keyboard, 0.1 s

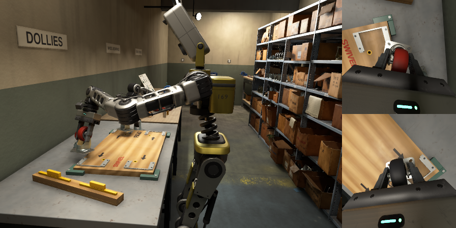R -259 370 1366, -23 92 -31, -81 0 59, 52. L -386 359 1042, -19 92 -33, -87 0 50, 49. Base. Camera 470, 1 22 97, 100 -3 0

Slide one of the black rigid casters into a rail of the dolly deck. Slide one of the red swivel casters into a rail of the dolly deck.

R> d19 s4 q4 x10 L> d8 q3 x11
